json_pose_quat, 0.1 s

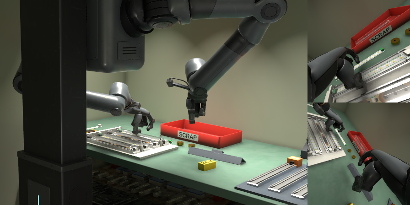R 409 -109 997, 0 0 -100, 87 49 0, 19, tips 17 22 107, 26 71 109, 6 44 74, -13 40 67. L 487 197 897, 15 -2 -99, -99 -7 -15, 18, tips 16 -23 104, 26 -71 109, 6 -44 74, -13 -40 66. Base. Camera -891 -1034 1331, 75 64 -16, 65 -76 2
{"right": {"position": [0.409, -0.109, 0.997], "rotation": [0.001, -0.503, -0.864, -0.001], "gripper": 0.019, "thumb": [0.017, 0.022, 0.107], "index": [0.026, 0.071, 0.109], "middle": [0.006, 0.044, 0.074], "ring": [-0.013, 0.040, 0.067]}, "left": {"position": [0.487, 0.197, 0.897], "rotation": [0.045, -0.728, 0.682, -0.062], "gripper": 0.018, "thumb": [0.016, -0.023, 0.104], "index": [0.026, -0.071, 0.109], "middle": [0.006, -0.044, 0.074], "ring": [-0.013, -0.040, 0.066]}, "base": [0.000, 0.000, 0.000]}

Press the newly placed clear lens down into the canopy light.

{"right": {"position": [0.413, -0.109, 0.995], "rotation": [0.003, -0.503, -0.864, 0.001], "index": [0.027, 0.072, 0.109], "middle": [0.006, 0.043, 0.074], "ring": [-0.013, 0.040, 0.066]}, "left": {"position": [0.490, 0.198, 0.881], "rotation": [0.048, -0.731, 0.678, -0.061], "gripper": 0.022, "thumb": [0.019, -0.018, 0.111], "index": [0.026, -0.072, 0.109], "middle": [0.006, -0.044, 0.075]}, "base": [0.000, 0.000, -0.001]}
